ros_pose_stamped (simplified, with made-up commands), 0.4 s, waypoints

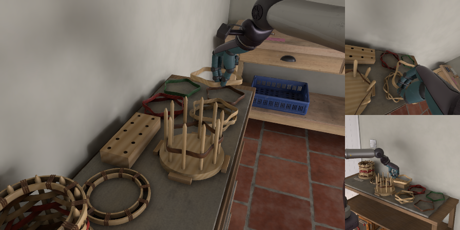R 520 -90 199, 0 1 -100, 77 -64 0, 0, tips 16 40 123, 25 51 124, 7 51 125, -10 41 57, -21 41 52. Base. Camera 390 637 525, 31 -80 -52, -93 -36 1
pose: {position: {x: 0.5200, y: -0.0905, z: 0.1989}, orientation: {x: -0.905, y: -0.426, z: -0.004, w: 0.002}}
gripper: {position: 0.0000}
thumb: {thumb_x: 0.0160, thumb_y: 0.0397, thumb_z: 0.1234}
index: {index_x: 0.0253, index_y: 0.0510, index_z: 0.1243}
middle: {middle_x: 0.0070, middle_y: 0.0508, middle_z: 0.1252}
ring: {ring_x: -0.0096, ring_y: 0.0413, ring_z: 0.0572}
little: {little_x: -0.0215, little_y: 0.0405, little_z: 0.0522}
base: {forward: 0.0000, left: 0.0000, turn_left: 0.000}

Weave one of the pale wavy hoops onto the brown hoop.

pose: {position: {x: 0.5107, y: -0.0515, z: 0.2064}, orientation: {x: -0.817, y: -0.576, z: -0.014, w: -0.006}}
thumb: {thumb_x: 0.0204, thumb_y: 0.0761, thumb_z: 0.1025}
index: {index_x: 0.0189, index_y: 0.0353, index_z: 0.1161}
middle: {middle_x: 0.0040, middle_y: 0.0316, middle_z: 0.1132}
ring: {ring_x: -0.0101, ring_y: 0.0419, ring_z: 0.0565}
little: {little_x: -0.0213, little_y: 0.0410, little_z: 0.0517}
base: {forward: 0.0001, left: -0.0001, turn_left: 0.000}
